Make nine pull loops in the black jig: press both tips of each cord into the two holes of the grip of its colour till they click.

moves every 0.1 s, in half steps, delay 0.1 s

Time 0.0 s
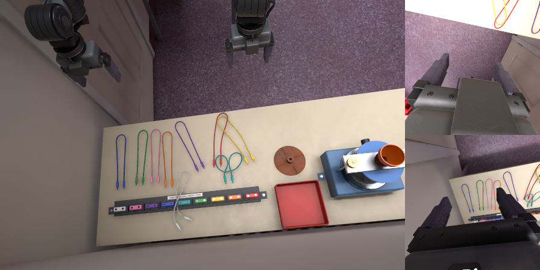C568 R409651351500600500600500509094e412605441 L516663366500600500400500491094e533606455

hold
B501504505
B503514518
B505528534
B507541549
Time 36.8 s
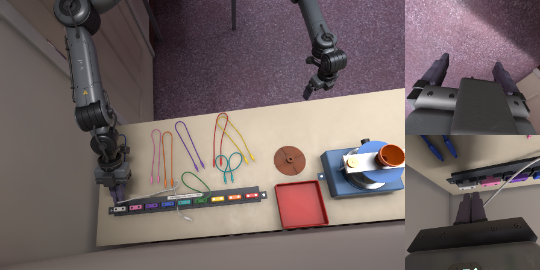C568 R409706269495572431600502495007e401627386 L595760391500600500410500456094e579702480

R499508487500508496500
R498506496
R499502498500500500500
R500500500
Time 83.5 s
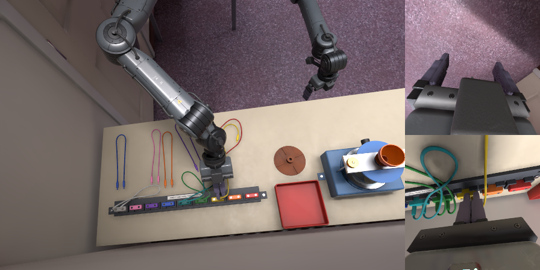C568 R491711275508576436599500511014e431629364 L595760391500600500410500456094e579703480

hold
R500498500
R500494504500498500500e496488500
R498488513500494504500
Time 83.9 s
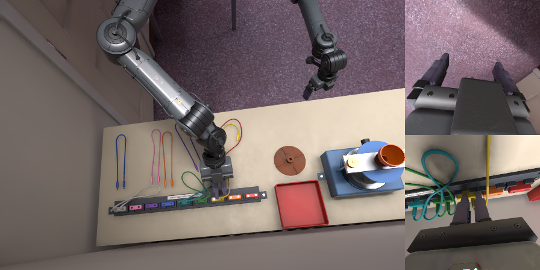C568 R491711276508576436599500512014e431628364 L595760391500600500410500456094e579703480

R496482530499482514500
R497480545496468525500
R498480558492450539500
R499482569490434551500
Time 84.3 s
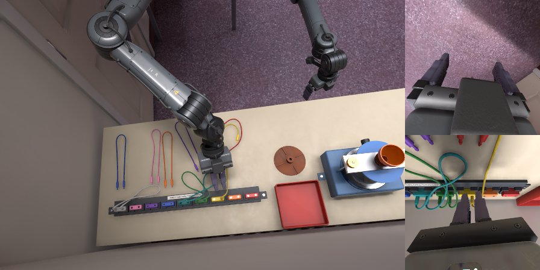C568 R490706285509576435592519535014e424624367 L595760391500600500410500456094e579703480

R501486572489424559500
R503490571486420562500e463480520
R505494568484420562500e470480521
R506496565484420562500e472484520
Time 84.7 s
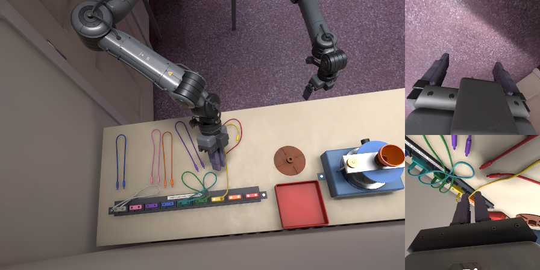C568 R491704300513574434540557572014e416619372 L595760391500600500410500456094e579703480

R509498566483420564500
R511496565480420563500
R513498566478420564500
R515496565477422563500
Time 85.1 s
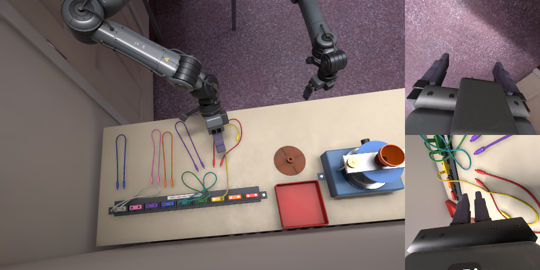C568 R493703317520571432456568559014e411618376 L595760391500600500410500456094e579702480

R519496567476424564500
R520496569474424565500e481516515
R521498571474424565500e484518516
R520500573473424563500e483516519
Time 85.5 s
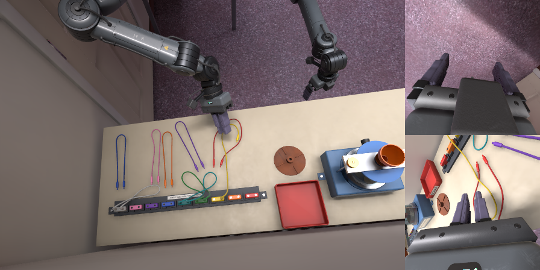C568 R498702332525568431409540507014e407621379 L595760391500600500410500456094e579702480

R522498568472432557500e485520518
R518498561472440549500e482518517
R514498550478450539500
R510498535483464528500
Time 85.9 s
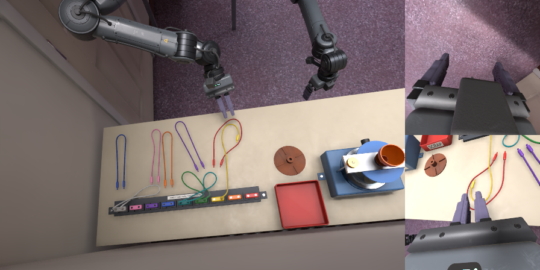C568 R501702344530566431406508466014e404624383 L595760391500600500410500456094e579703480

R506500519490480515500
hold
hold
hold
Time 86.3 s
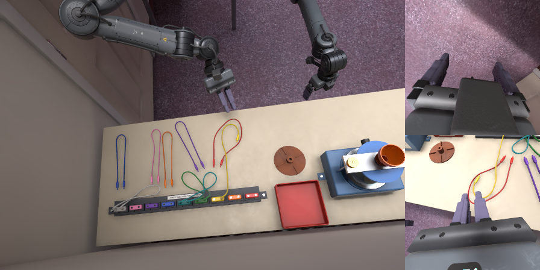C568 R502702346532565431409500458014e403625383 L595760391500600500410500456094e579703480

R504504491500508500500e511508487
R507510484500516500500
R511514483500518500500
R512514480500520500500e545524461
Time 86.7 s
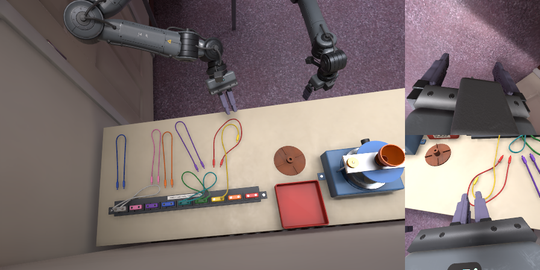C568 R503704343524565428405500468014e409627378 L595760391500600500410500456094e579702480

R512516480500520500500e548544467
R509514479500520500500e552564474
R507512480500520500500
R505512481500518500500
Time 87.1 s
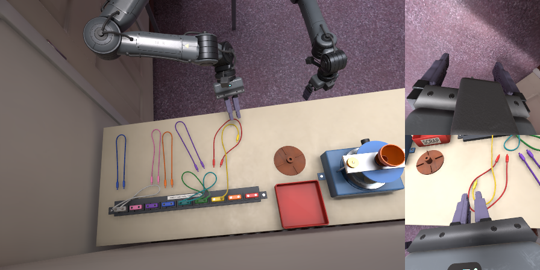C568 R506706339515564425402501481014e420639372 L595760391500600500410500456094e579703480

hold
R496504497499504503500
hold
hold
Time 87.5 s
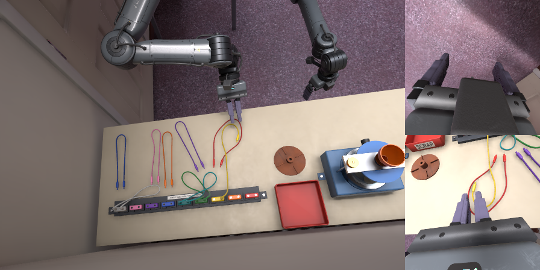C568 R506707338511564424401500486014e424647372 L595760391500600500410500456094e579703480

hold
R501510493500506500500
R499520489500514500500e527570515
R498532488500518500500e527582528
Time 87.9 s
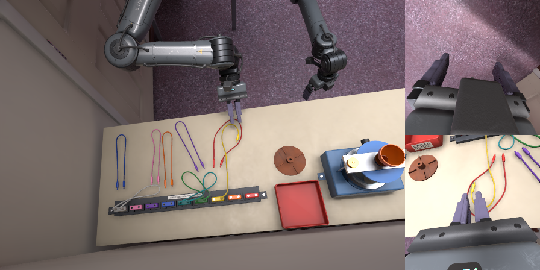C568 R506710336506564424400500492014e427654374 L595760391500600500410500456094e579702480

R497540490500516500500e519556526
R497532490500510500500e510514506
R499518489500506500500e506488490
R506506485500504500500e507496496
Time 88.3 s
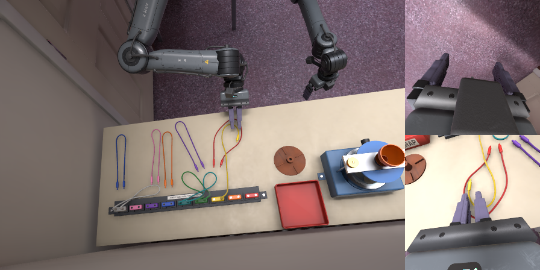C568 R505716334501564423400500499014e430659375 L595760391500600500410500456094e579702480

R512502484500504500500e511518508
R511502483500506500500e512530514
R508500477500508500500e509528511
R502500471500506500500e504506503
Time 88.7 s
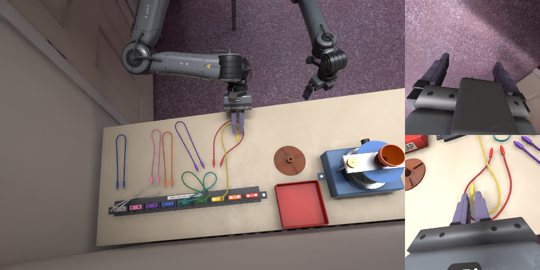C568 R507716331497565424400500504014e432665378 L595760392500600500410500456094e579702480

R500500466500504500500e497484490
R497500465498504501500e492474482
R497502470e492468482
Re493476483
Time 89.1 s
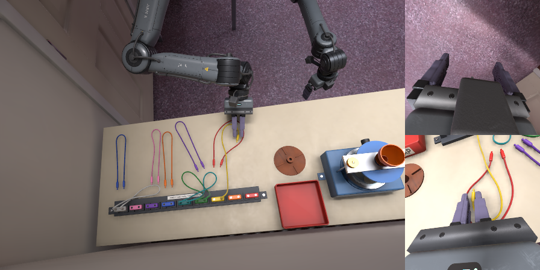C568 R507716327496565424400500505014e431663377 L595760392500600500410500456094e579702480

R498504488498502501486
hold
hold
R500504491498500501500
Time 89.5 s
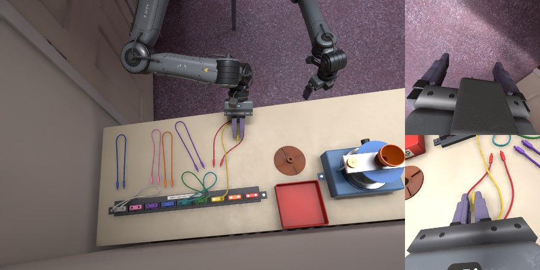C568 R507716326495565424400500506008e431663377 L595760391500600500410500456094e579702480

hold
hold
hold
R498504501
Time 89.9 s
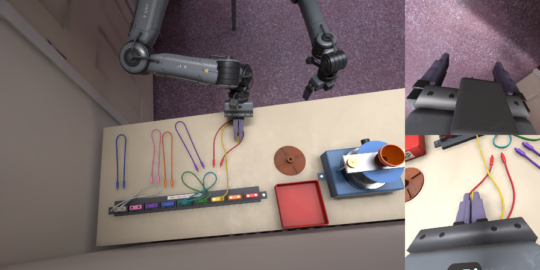C568 R507716325496564423400500506006e431661376 L595760391500600500410500456094e579702480

hold
hold
R500500500500500500500
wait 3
R500500500500500500510
hold
hold
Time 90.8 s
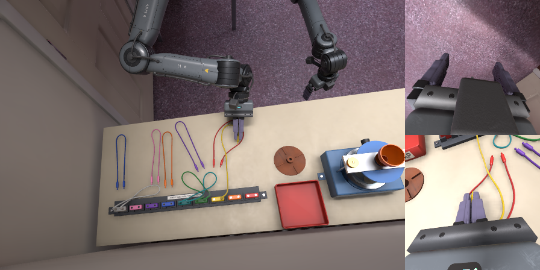C568 R507716325495564423400500506006e431661376 L595760391500600500410500456094e579702480

hold
hold
hold
hold
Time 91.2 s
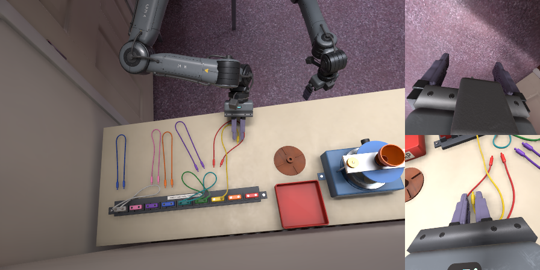C568 R507716325495564423400500506016e431661376 L595760391500600500410500456094e579702480

R497502499500502500500
R496504497500504500500
R497504495500506500500
R499504494501506502500
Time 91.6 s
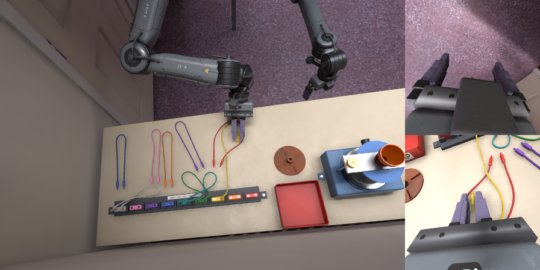C568 R507716325494564423400500509016e432664377 L595760391500600500410500456094e579702480

R499504494
R499504494500502500484
hold
hold
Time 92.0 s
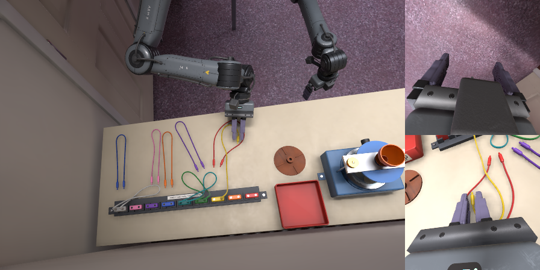C568 R507716325492564424401500510016e433667379 L595760391500600500410500456094e579702480

hold
hold
hold
hold
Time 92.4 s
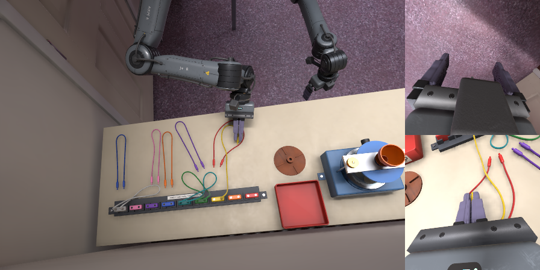C568 R507716324492564424401500510006e433667379 L595760391500600500410500456094e579702480

hold
hold
R499496498502504495500
R497484495501510486500
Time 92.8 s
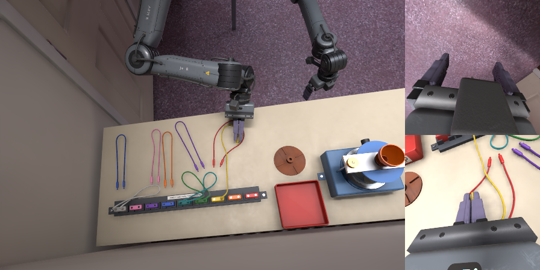C568 R507716324492564424401501511006e433667379 L595760391500600500410500456094e579702480

R495468487499524469500e488534536
R491456475499538453500e488544548
R482454464499552436500e489536543
R479458454499562423500e492522532
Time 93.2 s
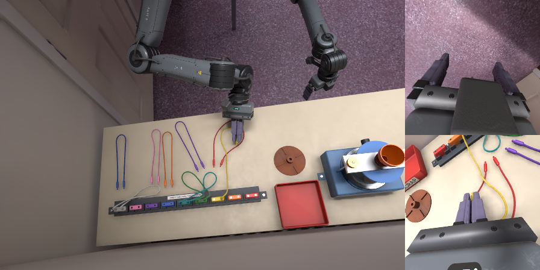C568 R505709320494567426410528533007e431676388 L595760391500600500410500456094e579702480

R477468446499566420500e493520524
R474478441500566422500e500522525
R474486441501566424500e511526524
R473488442503568423500e525532525
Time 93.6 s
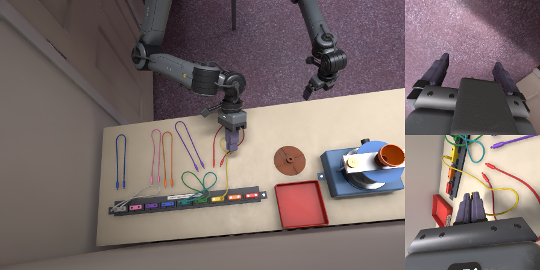C568 R500703308498570428466567566007e432681394 L595760391500600500410500456094e579702480

R473486442504570425500
R470486441505570426500
R470488441505572426500
R469488440506572428500
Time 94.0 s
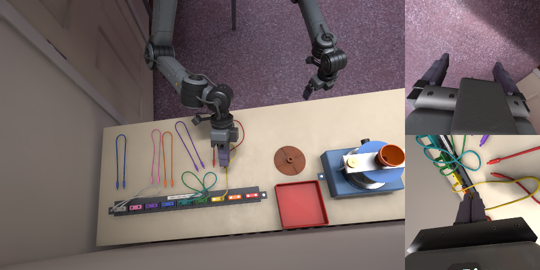C568 R493700295502573432543561566007e444689398 L595760391500600500410500456094e579702480

R469490440507572430500
R470492441508570432500
R477498442508560443500
R486504441506548458500
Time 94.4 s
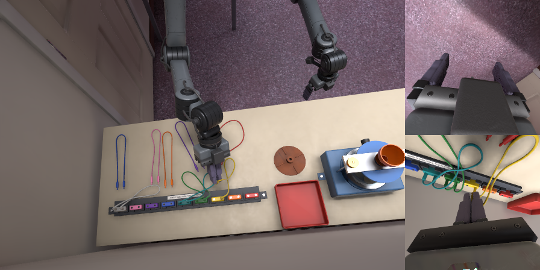C568 R486699281506576435595515526007e458690395 L595760391500600500410500456094e579702480

R493514449505532472500
R499522464503516485500
R502526487499508494500
R501526506499502498500
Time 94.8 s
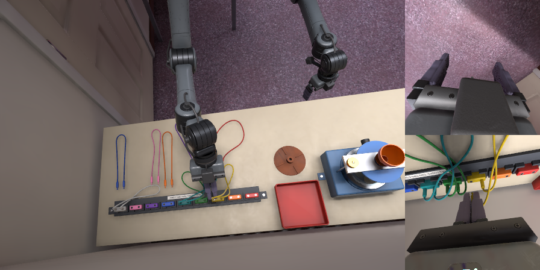C568 R485704273506577436600500510007e460688391 L595760391500600500410500456094e579702480

R500520512500500500500
R499510507
R500502500
hold
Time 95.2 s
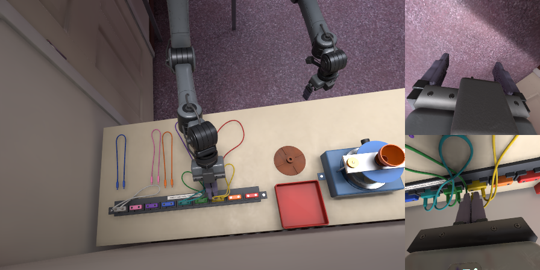C568 R485707274506576436600500510007e459689393 L595760391500600500410500456094e579702480

hold
hold
R501504502
R501506502
R500508500
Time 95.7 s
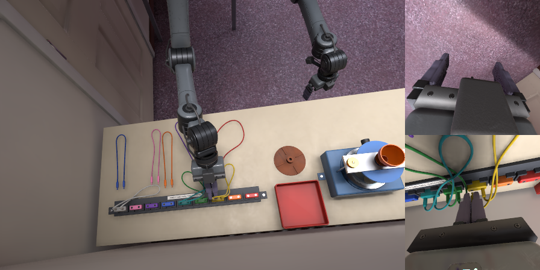C568 R485707274506576436600500510007e459689393 L595760391500600500410500456094e579702480

R500510500
R499510503
R499510503
hold
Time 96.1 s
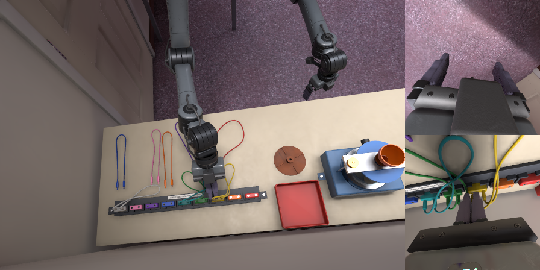C568 R485708274507576435600500510007e459689394 L595760391500600500410500456094e579702480

hold
hold
R500512504
R500518504
R499524507
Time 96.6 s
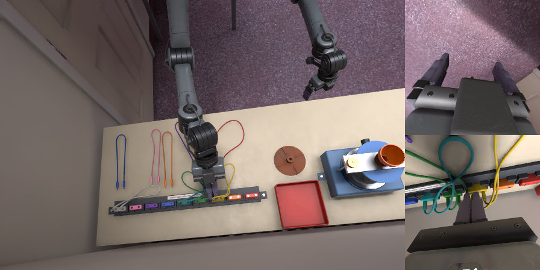C568 R485709274507576435600500510007e458689394 L595760391500600500410500456094e579702480

R499526507
R500522509
hold
hold
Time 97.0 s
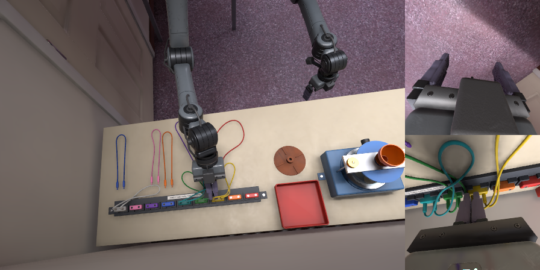C568 R485710274507575434600500510007e458690395 L595760390500600500410500456094e579702480

hold
R498514505
R499508503505500502510
R499506503504500500507
hold
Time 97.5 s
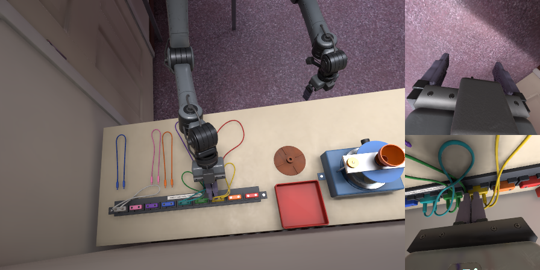C568 R485710274507576435599500510007e458690395 L595760391500600500410500456094e579702480

hold
hold
hold
R500496500
